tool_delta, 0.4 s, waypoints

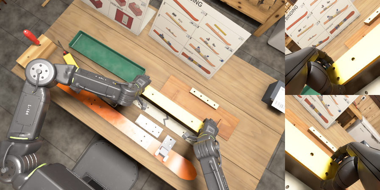R 280 860 53, 1 100 0, 58 -1 81, 47, tips 13 10 104, 17 69 105, 3 69 105, -11 70 102, -23 66 92. L 21 861 239, 1 100 1, -58 1 -81, 47, tips 13 -10 105, 17 -69 105, 3 -70 105, -11 -70 102, -23 -65 92. Base. Camera 972, 2 97 23, 100 -2 0

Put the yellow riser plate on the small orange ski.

R595427491500500500485t501520497i500491499m500494499r500497501l500500500 L406575493500500500486t502479497i500511499m500507499r500503500l500500500 B501499500
